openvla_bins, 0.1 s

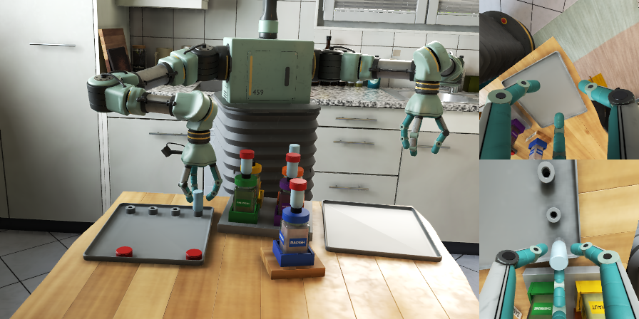R -112 97 1293, -4 96 28, 65 -19 74, 43, tips 0 -29 147, 25 15 147, -25 15 146. L 488 -32 1297, -4 96 28, 100 6 -8, 69, tips 0 43 147, 37 -21 146, -37 -21 146. Base. Camera 525, 4 -96 -28

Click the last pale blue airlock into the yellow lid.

128 128 128 128 128 128 61 128 130 128 126 127 128 131 126 128 128 128 128 128 128 128 126 128 128 128 128 128 128 128 128 128 128 128 128
